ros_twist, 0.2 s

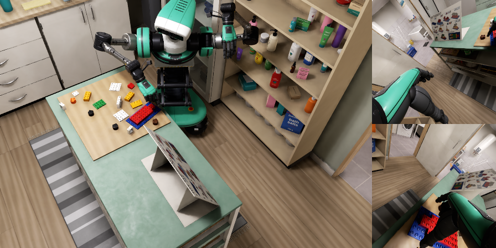R 599 -140 83, 1 1 -100, 72 69 1, 72, tips 15 -12 123, 15 105 124, 6 43 75, -10 41 66, -22 39 59. L 424 279 279, 1 0 -100, -100 0 -1, 96, tips 15 12 123, 21 -106 124, 4 -106 125, -13 -107 122, -28 -104 102. Base. Camera 1857 -52 1412, -63 6 -78, 7 100 1

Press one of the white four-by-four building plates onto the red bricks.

right_twist: {linear: {x: 0.013, y: -0.040, z: -0.002}, angular: {x: -0.01, y: -0.01, z: -0.35}}
right_gripper: {position: 0.064}
right_thumb: {thumb_x: -0.001, thumb_y: 0.030, thumb_z: 0.009}
right_index: {index_x: -0.004, index_y: -0.058, index_z: 0.009}
right_middle: {middle_x: 0.000, middle_y: 0.000, middle_z: 0.000}
right_ring: {ring_x: 0.000, ring_y: 0.000, ring_z: 0.000}
right_little: {little_x: 0.000, little_y: 0.000, little_z: 0.000}
left_twist: {linear: {x: 0.000, y: 0.000, z: 0.000}, angular: {x: 0.00, y: 0.00, z: 0.00}}
left_gripper: {position: 0.096}
left_thumb: {thumb_x: 0.000, thumb_y: 0.000, thumb_z: 0.000}
left_index: {index_x: 0.000, index_y: 0.000, index_z: 0.000}
left_middle: {middle_x: 0.000, middle_y: 0.000, middle_z: 0.000}
left_ring: {ring_x: 0.000, ring_y: 0.000, ring_z: 0.000}
left_little: {little_x: 0.000, little_y: 0.000, little_z: 0.000}
cmd_vel: {linear: {x: 0.000, y: 0.000}, angular: {z: 0.00}}
